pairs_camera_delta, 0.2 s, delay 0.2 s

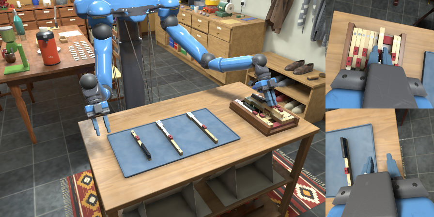R -254 99 1087, 29 95 -5, -90 25 -37, 34. L 548 -25 1271, 27 96 -8, -91 23 -34, 12. Base. Camera 775, -2 -85 -52

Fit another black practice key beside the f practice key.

R: position x=+0 y=+0 z=+0 | L: position x=+1 y=+5 z=+2 rotation rx=+0.4 ry=-0.1 rz=+0.2 grip=-12 | base forward=+0 left=+0 turn_left=+0.0
